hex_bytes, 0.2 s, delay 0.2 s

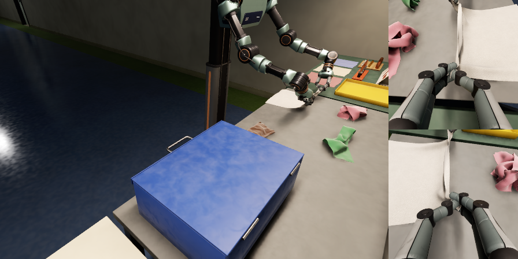R 664 574 1214, 55 70 45, 74 -17 -65, 0, tips 0 4 141, 12 1 146, -12 5 148. L 830 574 1402, -38 70 -61, -74 17 65, 0, tips 0 0 143, 12 -1 147, -12 -1 147. Base. Camera 1458, 0 54 84, 100 0 0

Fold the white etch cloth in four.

87F74876B7BA8167C2FFF8008008008008008008008008008A48B277084281A860FFF800800800800800800800800800800800800
